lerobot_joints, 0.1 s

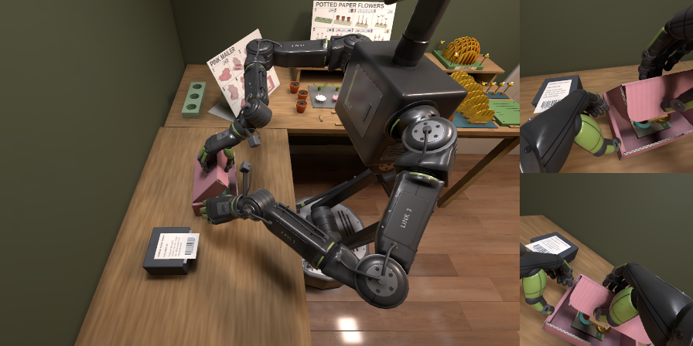R joints 85 17 -94 101 38 -77 95, 528 40 938, 16 14 -98, 99 -1 16, 45, tips 16 17 125, 21 76 125, 3 77 126, -13 77 122, -28 79 109. L joints 55 50 -70 104 51 -43 71, 526 126 863, 0 -54 -84, -100 -3 2, 57, tips 17 -11 124, 22 -82 125, 4 -83 125, -12 -84 122, -27 -87 109. Torso joints 405. Base. Camera 476 556 1533, -11 -63 -77, -99 14 2
{"right_j1.pos": 85.3, "right_j2.pos": 16.6, "right_j3.pos": -94.4, "right_j4.pos": 100.9, "right_j5.pos": 37.9, "right_j6.pos": -76.9, "right_j7.pos": 95.0, "right_grip.pos": 47, "right_thumb_x.pos": 15.8, "right_thumb_y.pos": 16.7, "right_thumb_z.pos": 124.8, "right_index_x.pos": 21.2, "right_index_y.pos": 76.2, "right_index_z.pos": 125.3, "right_middle_x.pos": 3.5, "right_middle_y.pos": 76.7, "right_middle_z.pos": 125.9, "right_ring_x.pos": -12.7, "right_ring_y.pos": 77.3, "right_ring_z.pos": 121.7, "right_little_x.pos": -27.6, "right_little_y.pos": 78.9, "right_little_z.pos": 108.8, "left_j1.pos": 54.8, "left_j2.pos": 50.4, "left_j3.pos": -70.1, "left_j4.pos": 103.6, "left_j5.pos": 50.7, "left_j6.pos": -42.7, "left_j7.pos": 70.7, "left_grip.pos": 59, "left_thumb_x.pos": 17.1, "left_thumb_y.pos": -10.5, "left_thumb_z.pos": 124.2, "left_index_x.pos": 21.5, "left_index_y.pos": -81.9, "left_index_z.pos": 125.4, "left_middle_x.pos": 3.8, "left_middle_y.pos": -82.9, "left_middle_z.pos": 125.3, "left_ring_x.pos": -12.2, "left_ring_y.pos": -84.3, "left_ring_z.pos": 121.8, "left_little_x.pos": -27.2, "left_little_y.pos": -86.5, "left_little_z.pos": 109.1, "t1.pos": 405.1, "forward.pos": 0.0, "left.pos": 0.0, "turn_left.pos": 0.0}

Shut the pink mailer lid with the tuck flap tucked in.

{"right_j1.pos": 83.9, "right_j2.pos": 13.2, "right_j3.pos": -101.5, "right_j4.pos": 104.9, "right_j5.pos": 24.1, "right_j6.pos": -85.0, "right_j7.pos": 102.8, "right_grip.pos": 31, "right_thumb_x.pos": 17.4, "right_thumb_y.pos": 21.5, "right_thumb_z.pos": 124.7, "right_index_x.pos": 21.1, "right_index_y.pos": 75.4, "right_index_z.pos": 125.2, "right_middle_x.pos": 4.4, "right_middle_y.pos": 75.6, "right_middle_z.pos": 124.9, "right_ring_x.pos": -12.7, "right_ring_y.pos": 77.1, "right_ring_z.pos": 121.7, "right_little_x.pos": -27.5, "right_little_y.pos": 79.1, "right_little_z.pos": 108.8, "left_j1.pos": 53.9, "left_j2.pos": 49.6, "left_j3.pos": -70.7, "left_j4.pos": 103.1, "left_j5.pos": 49.2, "left_j6.pos": -42.7, "left_j7.pos": 71.4, "left_grip.pos": 59, "left_thumb_x.pos": 15.2, "left_thumb_y.pos": -11.1, "left_thumb_z.pos": 124.2, "left_index_x.pos": 20.6, "left_index_y.pos": -82.7, "left_index_z.pos": 125.6, "left_middle_x.pos": 3.8, "left_middle_y.pos": -83.5, "left_middle_z.pos": 125.3, "left_ring_x.pos": -12.1, "left_ring_y.pos": -84.2, "left_ring_z.pos": 121.5, "left_little_x.pos": -27.2, "left_little_y.pos": -86.7, "left_little_z.pos": 109.1, "t1.pos": 405.0, "forward.pos": 0.0, "left.pos": 0.0, "turn_left.pos": 0.0}
